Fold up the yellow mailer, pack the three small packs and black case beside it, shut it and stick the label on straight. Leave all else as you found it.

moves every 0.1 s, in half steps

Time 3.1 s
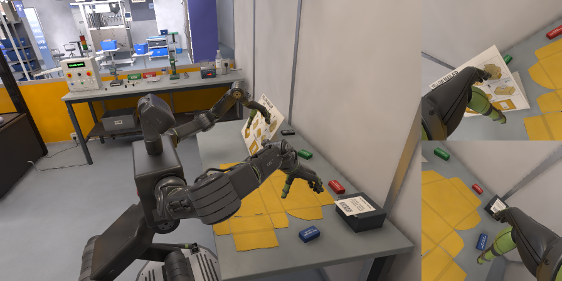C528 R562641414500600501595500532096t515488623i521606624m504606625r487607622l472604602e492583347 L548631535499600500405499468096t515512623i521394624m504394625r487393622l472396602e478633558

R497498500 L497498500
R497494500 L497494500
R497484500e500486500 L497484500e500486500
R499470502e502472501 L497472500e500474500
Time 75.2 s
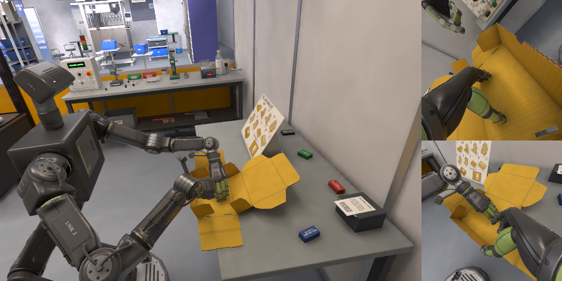C528 R472650436461574554588513546039t515510625i515585626m506544575r490541566l478539559e424628339 L490683470511599499492501600096t515511623i521394624m504394625r487393622l472395602e415637511

hold
R501460498t500506500i500494500
R502418494t500511500i500489500
R507402485i500489500
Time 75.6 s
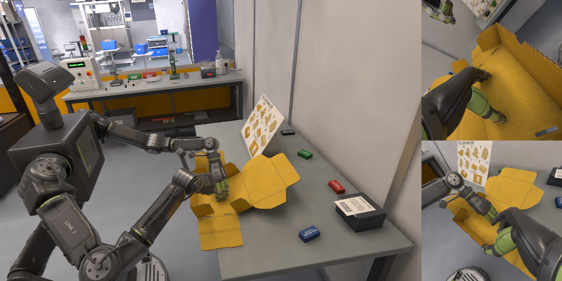C528 R472644435461574555588513546036t515512625i515582626m506544575r490541566l478539559e426625339 L490683470511599500492501600096t515511623i521394624m504394625r487393622l472395602e415637511

R512406476t500504499i501495499m500500499 Lt501497500
R520420460500496497500t501516497i502484497m500500497r500500498l501500498
R529436451498490490500t500501499i500496499m500500499r500499500l501500500 Lm499509503
R532468467494482485500t501512498i501486498m500500498r500500498l501500499 Lt501496501
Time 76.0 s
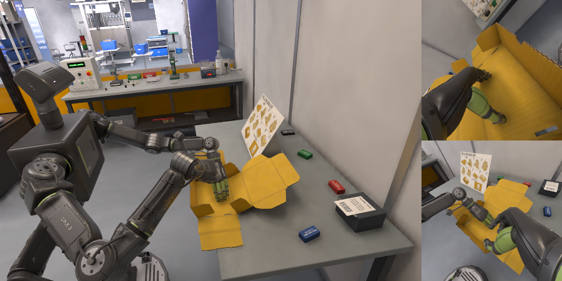C528 R476624427462576552587510548012t516527623i516566624m506544572r490540565l479539558e428618337 L490683470511599500492501600096t515511622i521394624m504393625r487393622l472395602e415637511

R529500490494476479500t499494501i499507501m500500502r500500501l500500501
R526520506493472477500i499506501
R524526512493472477500 Lm499509504
R524526512493474477500
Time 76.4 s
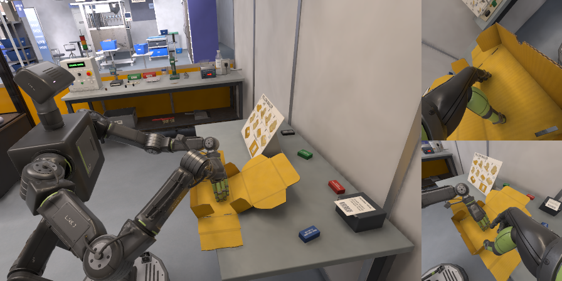C528 R481626425465583543578501562019t515523624i515570625m506544574r490540566l479539559e431618341 L490683470511599500492501600096t515511622i521394624m504394625r487393622l472395602e415637511

R524528512493474477500
R524528512492474475500
R524528512492474475500 Lm499509503
R522528510492474475500
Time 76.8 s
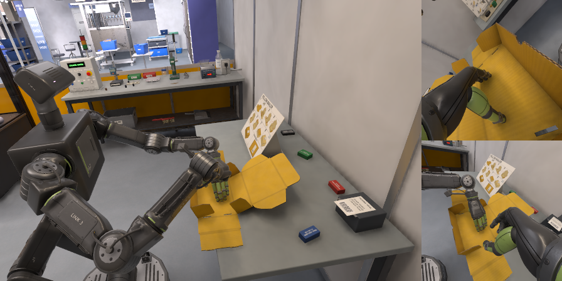C528 R487632427475592531562491578022t515521624i515572625m506544574r490540566l479539559e434620346 L490683470511599499492501600096t515511623i521394624m504394626r487393622l472395602e415637511

R522528510493474477500
R522528510493474477500e512500517
R522528510493474477500
R522526510492472475500
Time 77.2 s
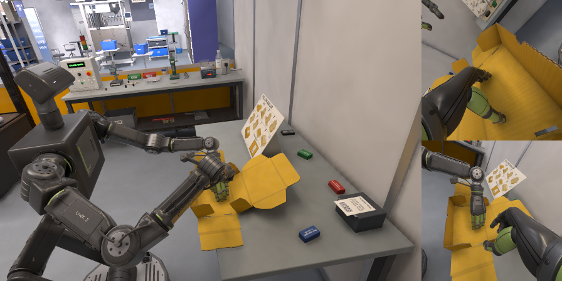C528 R492639429487597522543485589022t515521624i515572625m506544574r490540566l479539559e436621350 L490683470511599499492501600096t515511623i521394624m504394626r487393622l472395602e415637511

R522528510492472475500
R522528510493474477500
R522528508493474477500 Lm499509502
R521528509493474477500
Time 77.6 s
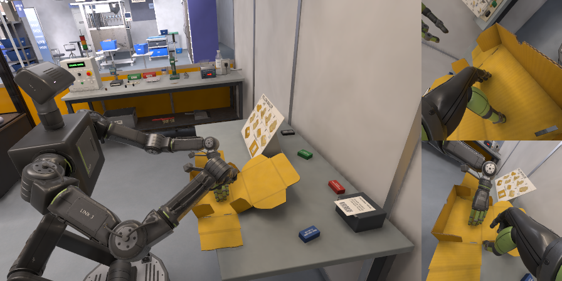C528 R497645431501599516521485597022t515521624i515572625m506544574r490540566l479539559e438622355 L490683470511599499492501600096t515511623i521394624m504394626r487393622l472395602e415637511

R521528509492474475500
R521530509492474475500
R522530508493474477500
R521530509493472477500
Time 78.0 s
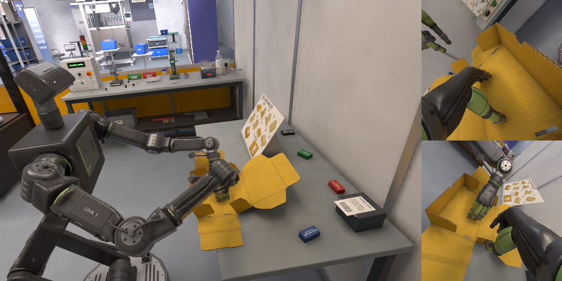C528 R502651432516598512499488599022t515521624i515572625m506544574r490540566l479539559e439623359 L490683470511599500492501600096t515511623i521394624m504394625r487393622l472395602e415637511

R521526509493474477500
R513516506496484486500 Lm498508503
hold
hold
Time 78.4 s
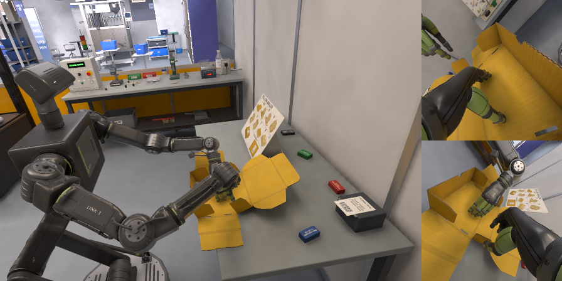C528 R504654433525596512486492599022t515521624i515572625m506544574r490540566l479539559e440624362 L490683470511599500492501600096t515511623i521394624m504393625r487393622l472395602e415637511

R502500501
hold
hold
Lm499509503
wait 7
Lt502497501
Lm499509504
hold
hold
hold
Lt501497500
hold
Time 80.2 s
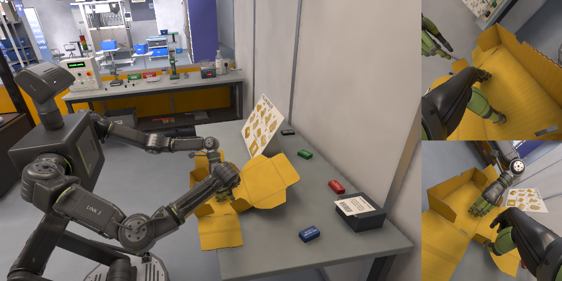C528 R505654433525596512486492599022t515521624i515572625m506544574r490540566l479539559e440624362 L490683470511599499493502600096t516511623i521394624m504394626r487393622l472395602e415637511

Lm499508502
hold
hold
hold
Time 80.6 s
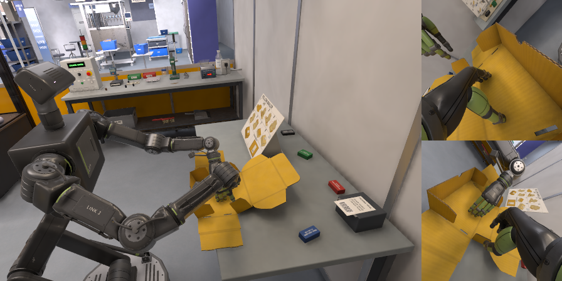C528 R505654433525596512486492599022t515521624i515572625m506544574r490540566l479539559e440624362 L490683470511599500492501600096t515511622i521394624m504393625r487393622l472395602e415637511

Lm498509503
hold
hold
Lm498510503
hold
hold
Lm499510503
hold
hold
hold
hold
hold
hold
hold
Lm499511503
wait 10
R509526502
R516548505
R515552507
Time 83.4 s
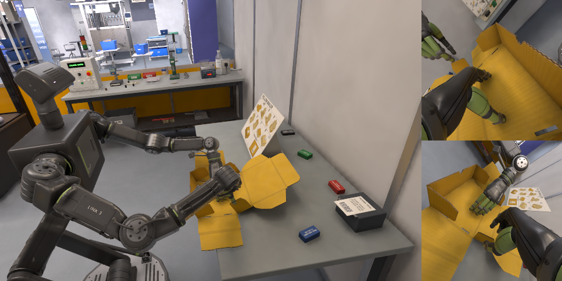C528 R506659434525596512486492599022t515521624i515572625m506544574r490540566l479539559e440626364 L490683470511599500492501600096t515511622i521394624m504393625r487393622l472395602e415637511

R513542506 Lm499511503
R512538504
R509534505
R506520502
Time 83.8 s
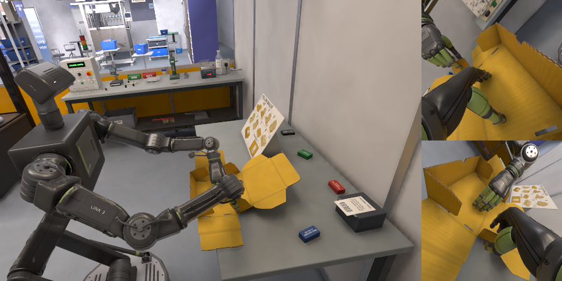C528 R508667435525596512486492599022t515521624i515572625m506544574r490540566l479539559e440628367 L490683470511599500492501600096t515511622i521394624m504393625r487393622l472395602e415637511

hold
Lm498512503
hold
R502500501
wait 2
Rt500504500i500496500
Lm499512503
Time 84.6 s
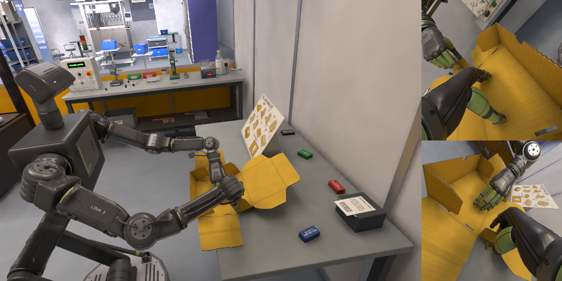C528 R509669435525596512486492599019t515523624i515570625m506544574r490540566l479539559e440628367 L490683470511599500493501600096t515511622i521394624m504393625r487393622l472395602e415637511

Rt500504500
Rt500503500i500496500
Rt500503500i500496500
Rt500503500i500496500
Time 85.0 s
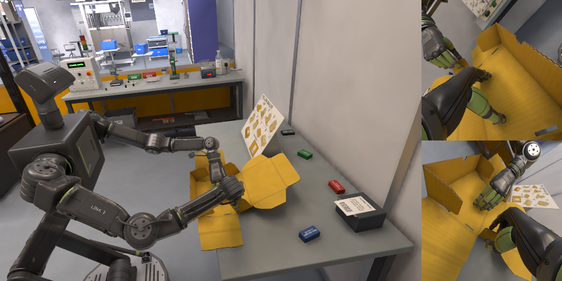C528 R509669435525596512486492599014t515526624i515566625m506544574r490540566l479539559e440628367 L490683470511599500493501600096t515511622i521394624m504393625r487393622l472395602e415637511

Rt500503500i500496500
Rt500503500i500496500
Rt500503500i500496500
Rt500498500i500496500
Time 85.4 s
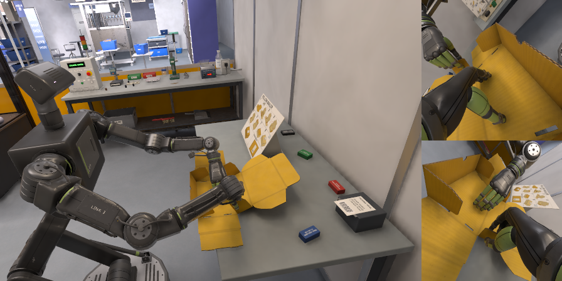C528 R509669435525596512486492599007t515530624i515561625m506544574r490540566l479539559e440628367 L490683470511599500493501600096t515511622i521394624m504393625r487393622l472395602e415637511

Ri500496500
Ri501496500
Ri501495500
Ri500495500
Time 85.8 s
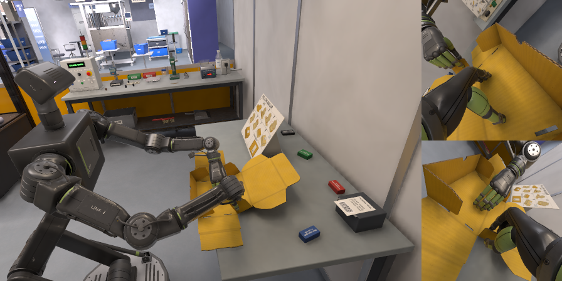C528 R509669435525596512486492599008t515527624i516557625m506544574r490540566l479539559e440628367 L490683470511599500493501600096t515511622i521394624m504393625r487393622l472395602e415637511

Ri500495500
Ri500495500
Rt501506499i501496498m500500499
Rt500505500i500498499m499500500
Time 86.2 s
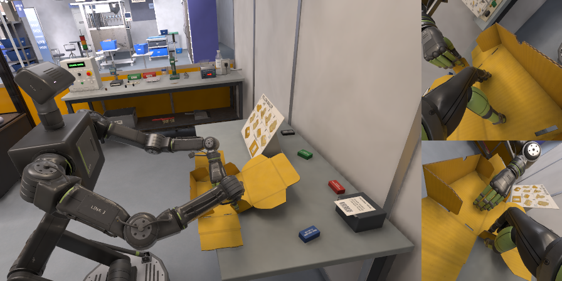C528 R509669435525596512486492599005t515528624i517551625m506544574r490540566l479539559e440628367 L490683470511599500493501600096t515511622i521394624m504393625r487393622l472395602e415637511

Rt500505500i500499500m499500500
Rt500503501i500501501m500500501
Rt500504500m501500500
Rt500505500
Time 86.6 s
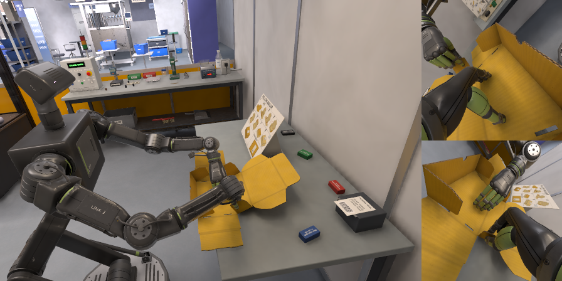C528 R509669435525596512486492599000t515533624i517549625m506544574r490540566l479539559e440628367 L490683470511599500493501600096t515511622i521394624m504393625r487393622l472395602e415637511

Rt500502500i500497499
Rt501509497i502490496m500500498r500500499l500500499
Rt501516494i503483492m500500497r500500497l501500497
Rt502521492i504480490m500500497
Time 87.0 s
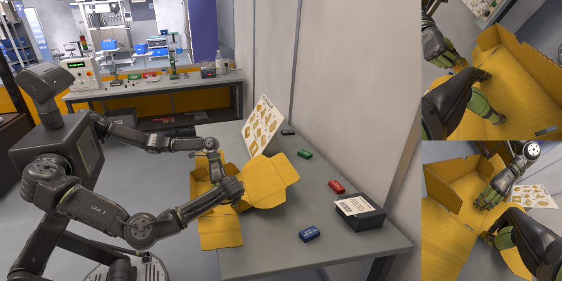C528 R509669435525596512486492599000t515535624i518547624m506544572r490540564l479539558e440628367 L490683470511599500493501600096t515511622i521394624m504393625r487393622l472395602e415637511

Rm500500497r500500497
Rm500500497r500500497l501501498 Lm500512504
Rm500500497l501500498
Rm500500497r500500497l500500498
Rm500500497r500500497l500500498 Lm499512503
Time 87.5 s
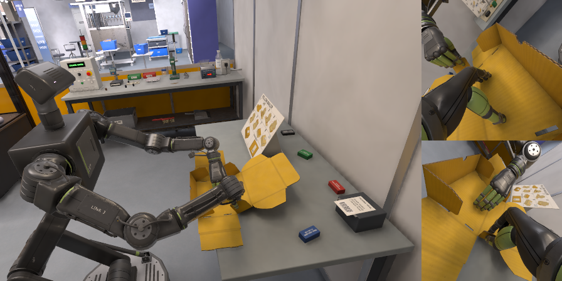C528 R509669435525596512486491599000t515535624i517547624m507544568r490540560l479539554e440628367 L491683470511599499492502600096t516511622i521394624m504394626r487393622l472395602e415637511

hold
R494504501498500496500m500500497r500501497l500501498
R480512502494502488500
R468520502492504478500
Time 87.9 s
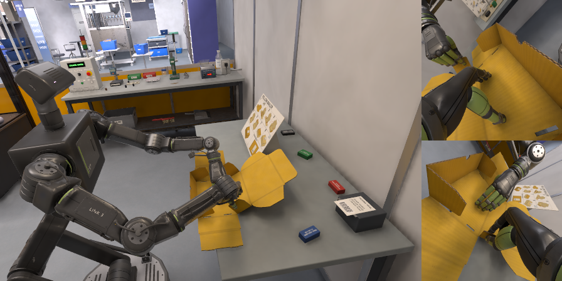C528 R507669435529595510487494599000t515535624i517547624m507544565r490541558l479540552e438630365 L491683470511599499492501600096t516511622i521394624m504394626r487393622l472395602e415637511

R460524501493504471500m500501498r500501499l500501499e464522443
R459532503494506469500
R459536506495510468500
R464540507497514469500t503519493r499501499l500501499
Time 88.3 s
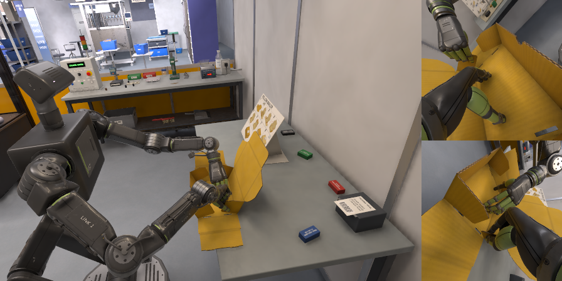C528 R499673435551586504492500600000t515535624i517547624m507545563r490542557l478541551e430635353 L490683470511599499492501600096t515511622i521394624m504394626r487393622l472395602e415637511

R470542509501516470500
R478536508502512478500 Lm499511502
hold
R496514505500500500500t507520493i503483492r500501500
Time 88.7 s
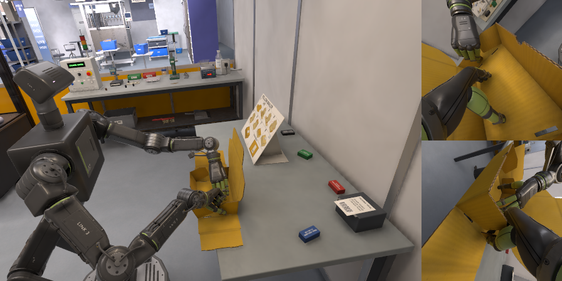C528 R496677436565576500501500600000t512534624i517546624m507545562r490542556l478542551e424641350 L490683470511599500492501600096t515511622i521394624m504394625r487393622l472395602e415637511

hold
Lt502497501
Lm500511503
hold
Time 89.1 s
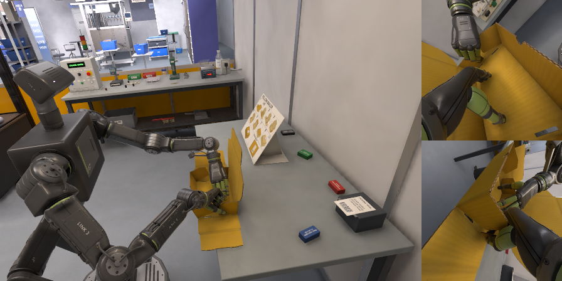C528 R496678436565576500500500600000t512534624i518546624m507545562r490543556l478542551e424641350 L490683470511599500492501600096t515511622i521394624m504394625r487393622l472395602e415637511

Rt508521492
hold
Lt502497500
hold
